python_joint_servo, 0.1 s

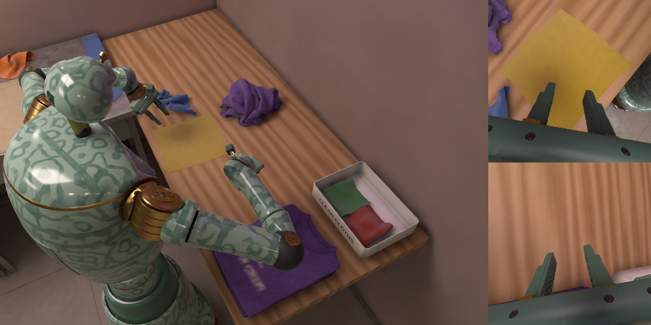R joints 62 57 -76 130 64 -79 13, 445 -175 945, 48 24 -84, 87 -16 46, 40. L joints 46 75 -57 115 105 -60 -38, 434 283 942, 27 -48 -83, -96 -14 -23, 40. Torso joints 357. Base. Camera -148 -733 1984, 46 45 -77, 68 -74 -3
right.servo_j([1.078, 0.994, -1.330, 2.261, 1.123, -1.374, 0.235])
right.gripper.move(0.040)
left.servo_j([0.809, 1.307, -0.991, 2.014, 1.830, -1.041, -0.662])
left.gripper.move(0.040)
torso.move(0.357)
base.move(0.000, 0.000, 0.000)

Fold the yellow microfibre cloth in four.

right.servo_j([1.062, 0.986, -1.332, 2.278, 1.098, -1.366, 0.251])
left.servo_j([0.809, 1.307, -0.991, 2.015, 1.829, -1.041, -0.661])
